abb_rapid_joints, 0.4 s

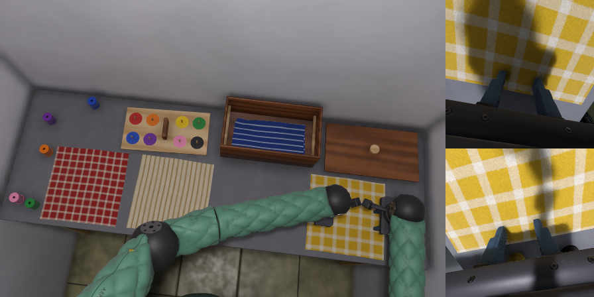R joints -11 29 14 97 31 -92 -90, 515 -613 15, 0 0 -100, 99 -15 0, 44. L joints 43 -16 -88 60 43 -81 -20, 545 -420 15, 0 0 -100, -99 15 0, 44. Torso joints 938. Camera 363 -103 1288, 30 -1 -95, -2 -100 1
T_ROB_R: MoveAbsJ [-10.8,29.2,14.1,97.1,30.7,-92.1,-89.9], vmax, fine, tool0;
T_ROB_R: g_MoveTo 43.8;
T_ROB_L: MoveAbsJ [42.7,-15.6,-87.5,60.1,42.7,-80.5,-20.0], vmax, fine, tool0;
T_ROB_L: g_MoveTo 43.6;
Set_torso [938.3];

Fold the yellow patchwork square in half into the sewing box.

T_ROB_R: MoveAbsJ [-10.8,29.2,14.0,96.9,30.6,-91.9,-89.9], vmax, fine, tool0;
T_ROB_L: MoveAbsJ [42.6,-15.6,-87.5,59.9,42.6,-80.4,-20.1], vmax, fine, tool0;
